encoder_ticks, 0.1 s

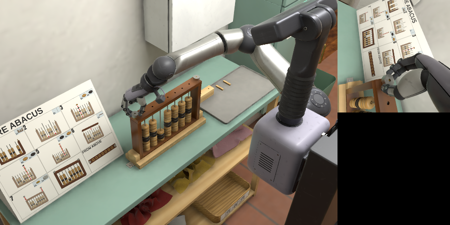R joints 116 10 77 90 -90 -55 45, 490 166 227, 0 -1 -100, 76 64 -1, 18, tips 12 24 104, 20 54 105, 5 54 105, -9 36 47. Torso joints 721. Base. Camera -277 762 1086, 54 -52 -66, -70 -71 0
3362,2161,2928,3069,1027,1428,2557,18,12,24,104,20,54,105,5,54,105,-9,36,47,721,0,0,2048

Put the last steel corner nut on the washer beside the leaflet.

3446,2053,2862,3045,988,1285,2988,3,13,33,102,20,50,104,5,47,102,-9,36,47,720,0,0,2048
